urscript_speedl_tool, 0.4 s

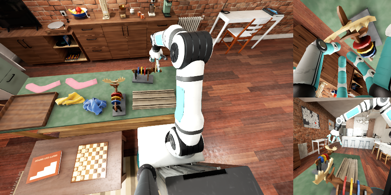R 81 581 742, 5 92 38, -100 2 8, 21, tips 0 -19 147, 112 -36 130, 11 15 146, -11 15 147, -111 -36 131. Camera 896, 0 86 51, 100 0 0

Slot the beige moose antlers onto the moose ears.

speedl(in_tool([0.101, 0.045, -0.119, 0.00, 0.01, 0.00]), a=5)
rq_move(220)
set_thumb([0.000, 0.000, 0.000])
set_index([0.000, 0.000, 0.000])
set_middle([0.000, 0.000, 0.000])
set_ring([0.000, 0.000, 0.000])
set_little([0.000, 0.000, 0.000])
